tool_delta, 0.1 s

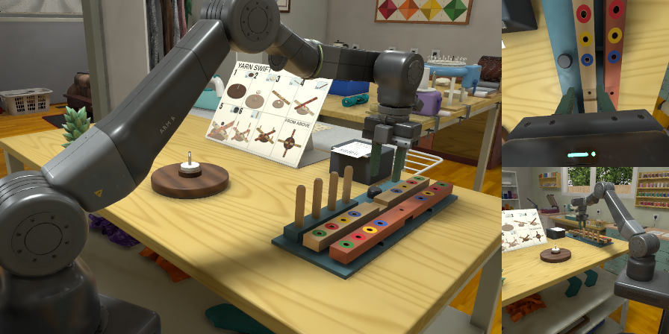R 303 323 886, -1 100 0, 71 1 -70, 41. Base. Camera 1399, 1 33 94, 100 -2 0

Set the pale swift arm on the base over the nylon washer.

R500509507500500500500
